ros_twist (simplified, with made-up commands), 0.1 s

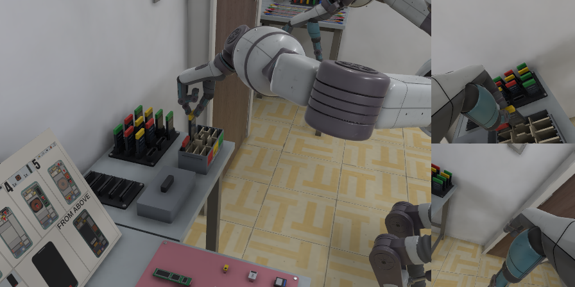R 601 -5 240, 0 0 -100, 100 0 0, 119, tips 21 -14 152, 30 130 154, 6 130 155. L 732 419 158, 9 6 -99, -91 -41 -11, 0, tips 22 -45 152, 24 -70 154, 9 -56 79. Base. Camera 84 1313 738, 45 -72 -53, -83 -55 4

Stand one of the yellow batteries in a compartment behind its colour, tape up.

right_twist: {linear: {x: 0.000, y: 0.000, z: 0.000}, angular: {x: 0.00, y: 0.00, z: 0.00}}
right_gripper: {position: 0.119}
right_thumb: {thumb_x: 0.000, thumb_y: 0.000, thumb_z: 0.000}
right_index: {index_x: 0.000, index_y: 0.000, index_z: 0.000}
right_middle: {middle_x: 0.000, middle_y: 0.000, middle_z: 0.000}
left_twist: {linear: {x: 0.002, y: 0.002, z: -0.125}, angular: {x: -0.02, y: -0.03, z: 0.00}}
left_gripper: {position: 0.000}
left_thumb: {thumb_x: 0.000, thumb_y: 0.000, thumb_z: 0.000}
left_index: {index_x: 0.000, index_y: 0.000, index_z: 0.000}
left_middle: {middle_x: 0.000, middle_y: 0.000, middle_z: 0.000}
cmd_vel: {linear: {x: 0.000, y: 0.000}, angular: {z: 0.00}}
